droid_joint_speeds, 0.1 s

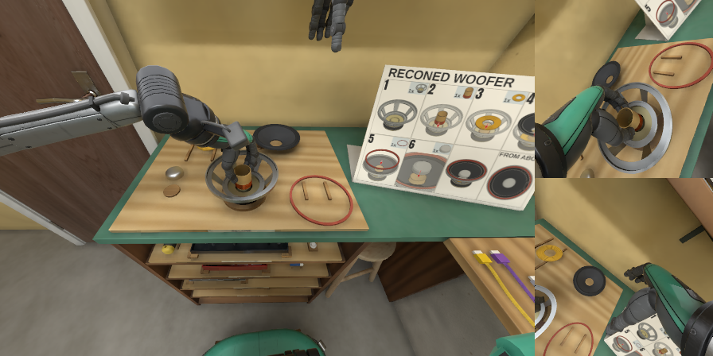R joints 124 40 -73 88 -101 97 -134, 565 -159 326, 0 0 -100, 100 0 0, 96, tips 15 -12 123, 21 106 124, 4 106 125, -13 107 122, -28 104 102. L joints 101 44 -83 119 72 -65 39, 475 10 89, -1 -2 -100, -76 65 -1, 35, tips 15 -21 124, 23 -71 125, 6 -70 125, -10 -43 56, -22 -42 51. Torso joints 191. Camera 170 -10 377, 69 -9 -72, -11 -99 2

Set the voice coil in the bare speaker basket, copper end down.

[0.00, 0.00, 0.00, 0.00, 0.00, 0.00, 0.00, 0.00, 0.000, 0.000, 0.000, 0.000, 0.000, 0.000, 0.000, 0.000, 0.000, 0.000, 0.000, 0.000, 0.000, 0.000, 0.000, -0.04, 0.02, -0.02, 0.02, -0.05, 0.03, 0.01, 0.79, 0.000, 0.000, 0.000, 0.000, 0.000, 0.000, 0.000, 0.000, 0.000, 0.000, 0.000, 0.000, 0.000, 0.000, 0.000, 0.000]
